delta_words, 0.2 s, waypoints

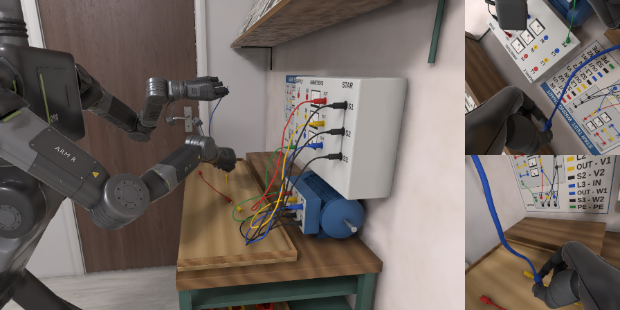R -51 317 986, -25 65 72, 93 -4 36, 1, tips 15 34 124, 16 57 125, 6 44 67, -10 40 59, -21 40 53. L -31 63 1009, 68 -3 73, -73 0 68, 2, tips 14 -33 125, 16 -56 126, 7 -44 66, -10 -42 58, -21 -41 53. Base. Camera 418, 0 28 96, 100 1 0

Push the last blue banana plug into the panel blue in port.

R up 3 tipaway 0 close 1t501511497i502490497m500500498r500501498l500501499 L right 0 close 2t500493498i501508498m500500499r500500500l500500499
